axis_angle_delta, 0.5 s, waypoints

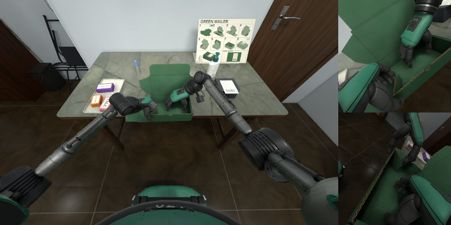R 548 -41 777, 0 0 -100, 2 100 0, 65, tips 15 11 124, 21 96 126, 5 85 124, -12 89 121, -27 92 108. L 491 87 808, 0 -20 -98, -98 17 -3, 42, tips 15 -18 124, 21 -76 125, 4 -75 125, -12 -76 122, -27 -78 109. Base. Head 0 45. Camera 134 1 1282, 61 0 -79, 0 -100 0

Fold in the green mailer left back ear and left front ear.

right position: -0.1 -0.3 -1.0; rotation: -0.20 0.98 0.00 0.6; gripper: 7.1; thumb: 0.0 -0.5 0.0; index: 0.0 0.0 0.0; middle: -0.1 0.3 0.1; ring: 0.0 0.0 0.0; little: 0.0 0.0 0.0
left position: -0.4 -0.8 1.5; rotation: 0.14 -0.18 -0.97 26.6; thumb: 0.0 0.0 0.0; index: 0.0 0.0 0.0; middle: 0.0 0.0 0.0; ring: 0.0 0.0 0.0; little: 0.0 -0.1 0.0
base: 0.0 0.0 0.0
